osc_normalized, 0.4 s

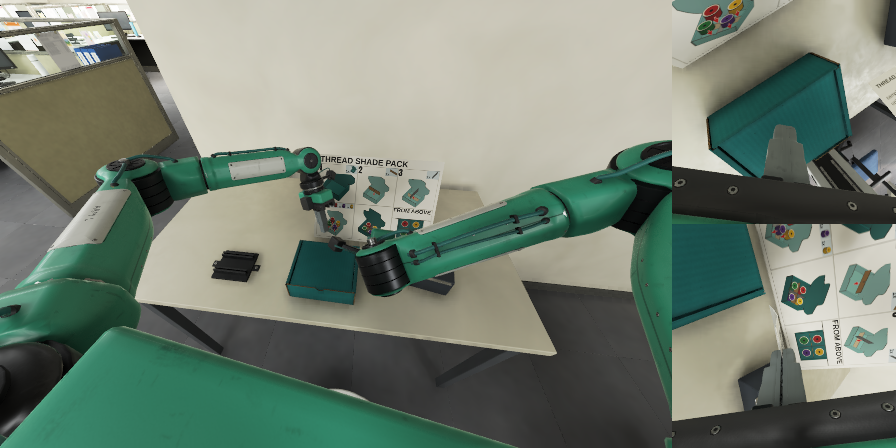R 498 1 195, 72 2 -69, 69 3 72, 0. L 585 171 137, -33 -32 -89, -44 -78 44, 0. Base. Head 14 46. Camera 134 21 651, 67 17 -72, 24 -97 0

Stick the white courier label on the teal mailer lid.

[-0.080, 0.558, 0.025, 0.003, -0.006, 0.081, 0.99, 0.001, 0.002, -0.001, 0.000, 0.000, 0.000, 0.98, 0.000, 0.000, 0.000, 0.000, 0.000]
